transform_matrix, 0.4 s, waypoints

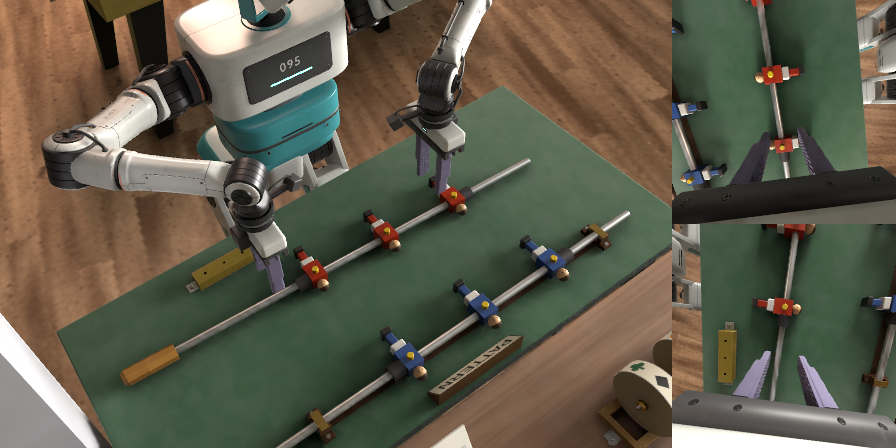R 454 -250 111, 0 0 -100, 100 -3 0, 50. L 439 144 111, 0 0 -100, -100 2 0, 50. Base. Camera 1186 -495 1172, -56 30 -77, 55 84 -7
right matrix: 0.025 1.000 0.002 0.454 1.000 -0.025 0.004 -0.250 0.004 0.002 -1.000 0.111; gripper: 0.050
left matrix: -0.025 -1.000 -0.001 0.439 -1.000 0.025 0.001 0.144 -0.001 0.001 -1.000 0.111; gripper: 0.050
base: 0.000 0.000 0.000

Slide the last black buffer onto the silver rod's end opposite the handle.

done
